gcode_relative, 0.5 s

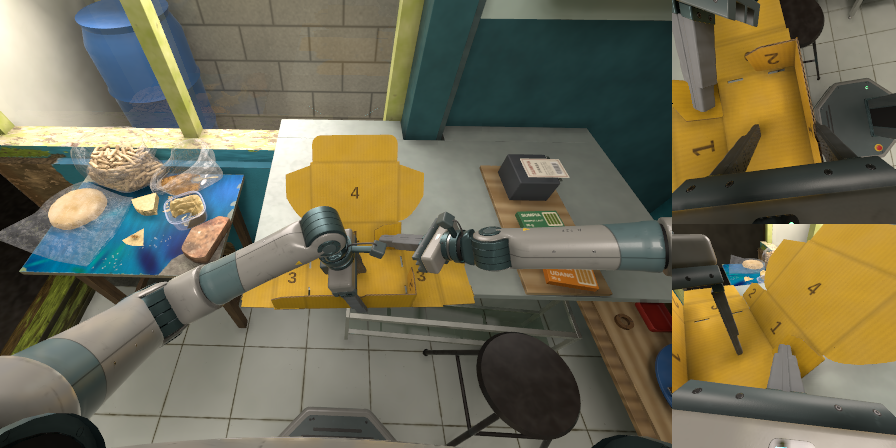R 570 -109 45, 44 69 -57, 85 -53 0, 0. L 452 -46 15, 5 -31 -95, -100 0 -5, 88. Base. Head 2 53. Camera 124 2 705, 60 2 -80, 3 -100 0

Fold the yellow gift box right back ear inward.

T1 G91 G1 X-58.4 Y-89.9 Z12.5 A1.0 B-0.4 C5.6 S0.0
T2 G91 G1 X-0.2 Y-0.4 Z0.1 A0.0 B0.0 C0.0 S86.7
